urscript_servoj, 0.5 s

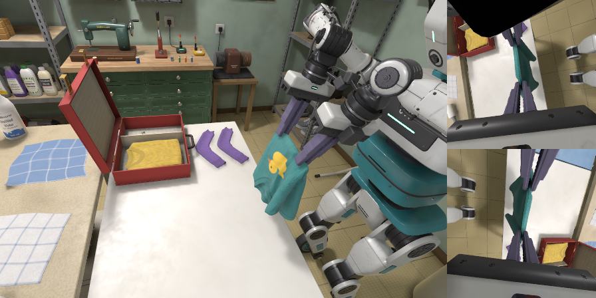R joints 127 21 -102 94 110 -84 -20, 476 -58 301, 25 0 -97, 97 1 25, 7. L joints 115 35 -88 102 -75 82 -22, 474 69 304, 25 -26 -93, -97 -1 -26, 7. Torso joints 344. Base. Camera 780 457 681, -19 -75 -63, -98 19 7
servoj([2.2110, 0.3671, -1.7860, 1.6478, 1.9249, -1.4735, -0.3537]) # right
rq_move(240) # right
servoj([2.0073, 0.6144, -1.5440, 1.7823, -1.3042, 1.4247, -0.3855]) # left
rq_move(240) # left
set_torso([0.344])
set_base([0.000, 0.000, 0.0000])

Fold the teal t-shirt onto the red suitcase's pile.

servoj([2.2133, 0.3701, -1.7862, 1.6520, 1.9251, -1.4752, -0.3440]) # right
rq_move(241) # right
servoj([2.0078, 0.6104, -1.5437, 1.7814, -1.3048, 1.4247, -0.3830]) # left
set_base([0.000, 0.000, -0.1793])
